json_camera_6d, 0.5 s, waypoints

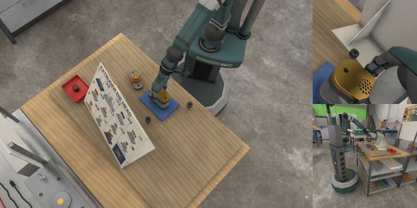R 17 -53 1335, 3 42 91, -71 64 -27, 49, tips 14 15 124, 20 79 125, 4 80 125. Base. Camera 2137, 1 -39 -92
{"arm": {"position": [0.017, -0.053, 1.335], "rotation": [0.699, 0.642, -0.317, -0.715, 0.644, -0.273], "gripper": 0.049, "thumb": [0.014, 0.015, 0.124], "index": [0.020, 0.079, 0.125], "middle": [0.004, 0.080, 0.125]}, "base": [0.000, 0.000, 0.000]}

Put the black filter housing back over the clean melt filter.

{"arm": {"position": [0.013, -0.057, 1.335], "rotation": [0.690, 0.650, -0.319, -0.724, 0.635, -0.270], "gripper": 0.034, "thumb": [0.019, 0.058, 0.110], "index": [0.020, 0.049, 0.117], "middle": [0.004, 0.064, 0.121]}, "base": [0.000, 0.000, 0.001]}
